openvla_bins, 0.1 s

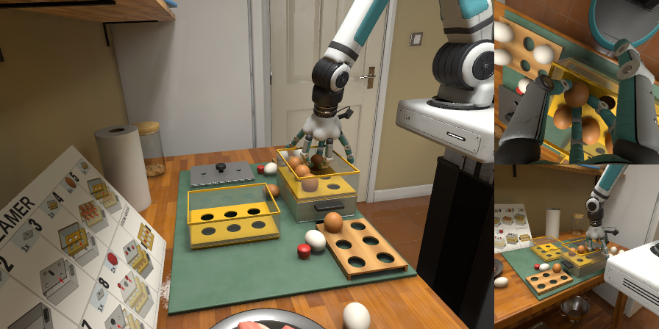R 203 -15 921, 1 80 60, -35 56 -75, 35, tips 0 -25 147, 89 -29 145, 15 21 147, -15 21 147, -95 -31 143. Base. Camera 459, -4 -92 -38

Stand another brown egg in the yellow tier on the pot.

128 128 128 128 128 128 34 128 124 130 128 128 128 130 131 129 126 132 130 129 128 129 128 128 128
